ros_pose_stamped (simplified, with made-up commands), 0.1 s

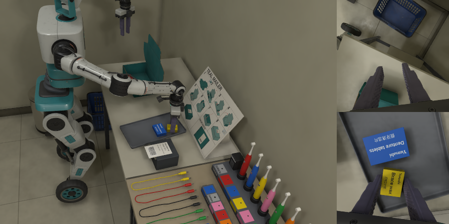R 562 -394 824, 0 0 -100, 23 97 0, 46. L 409 323 1012, 0 0 -100, 78 62 0, 39. Base. Camera 138 -1569 1997, 24 72 -65, 97 -24 9
right_pose: {position: {x: 0.5619, y: -0.3943, z: 0.8240}, orientation: {x: -0.117, y: -0.993, z: 0.000, w: 0.000}}
right_gripper: {position: 0.0461}
left_pose: {position: {x: 0.4087, y: 0.3233, z: 1.0117}, orientation: {x: -0.435, y: -0.900, z: -0.001, w: 0.001}}
left_gripper: {position: 0.0393}
base: {forward: 0.0000, left: 0.0000, turn_left: 0.000}

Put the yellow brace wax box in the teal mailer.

right_pose: {position: {x: 0.5622, y: -0.3940, z: 0.8228}, orientation: {x: -0.118, y: -0.993, z: 0.000, w: 0.000}}
right_gripper: {position: 0.0446}
left_pose: {position: {x: 0.4085, y: 0.3234, z: 1.0115}, orientation: {x: -0.435, y: -0.900, z: -0.001, w: 0.001}}
